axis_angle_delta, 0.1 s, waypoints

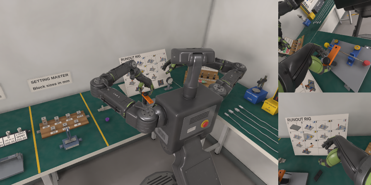R 501 -231 204, 17 62 -76, 96 -26 0, 45, tips 15 17 124, 24 76 126, 6 76 126, -10 40 66, -21 39 60. L 411 -6 129, -1 1 -100, 51 86 0, 39, tips 15 -19 125, 24 -74 125, 6 -73 125, -10 -42 60, -22 -41 54. Base. Camera -506 581 882, 71 -42 -57, -49 -87 2

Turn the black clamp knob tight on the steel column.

right position: 0.0 -0.1 -0.1; rotation: -0.43 -0.06 0.90 0.8; gripper: 4.5; thumb: 0.0 0.0 0.0; index: 0.0 0.0 0.0; middle: 0.0 0.0 0.0; ring: 0.0 0.0 0.0; little: 0.0 0.0 0.0
left position: 0.0 0.0 -0.1; rotation: 0.01 -0.01 1.00 22.4; gripper: 3.9; thumb: 0.0 -0.1 0.0; index: 0.0 0.0 0.0; middle: 0.0 0.0 0.0; ring: 0.0 0.2 0.5; little: 0.1 0.2 0.4
base: 0.0 0.0 0.0
